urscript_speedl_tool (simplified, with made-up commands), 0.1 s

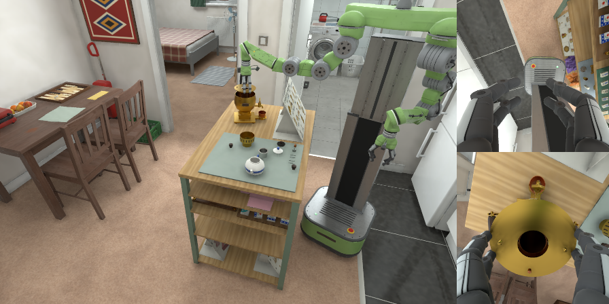R 102 691 1707, 0 100 0, 12 0 -99, 126, tips 19 -74 146, 18 74 146, -18 75 146, -18 -74 146. L 776 858 1108, 0 100 0, -79 0 62, 40, tips 18 28 146, 18 -28 146, -18 -28 146, -18 28 146. Base. Camera 1794, -1 58 81, 100 2 0

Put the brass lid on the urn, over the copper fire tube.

right: speedl(in_tool([-0.003, 0.001, 0.005, 0.00, 0.00, 0.00]), a=5)
right: rq_move(19)
right: set_thumb([0.000, 0.000, 0.000])
right: set_index([0.000, 0.000, 0.000])
right: set_middle([0.000, 0.000, 0.000])
right: set_ring([0.000, 0.000, 0.000])
left: speedl(in_tool([0.000, 0.000, 0.000, 0.00, 0.00, 0.00]), a=5)
left: rq_move(174)
left: set_thumb([0.000, 0.000, 0.000])
left: set_index([0.000, 0.000, 0.000])
left: set_middle([0.000, 0.000, 0.000])
left: set_ring([0.000, 0.000, 0.000])
set_base([0.000, 0.000, 0.00])
